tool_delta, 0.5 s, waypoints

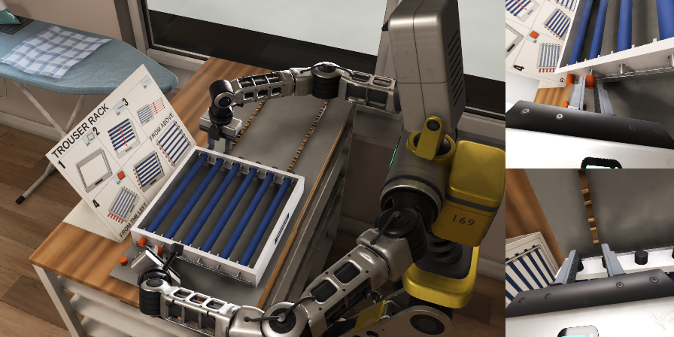R -114 1007 1111, -10 99 4, 91 11 -40, 42. L -248 1007 733, -16 48 86, 65 71 -27, 17. Base. Camera 1063, -1 70 71, 100 2 0

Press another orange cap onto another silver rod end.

R497500500500499500500 L507500507500500500483 B500500500
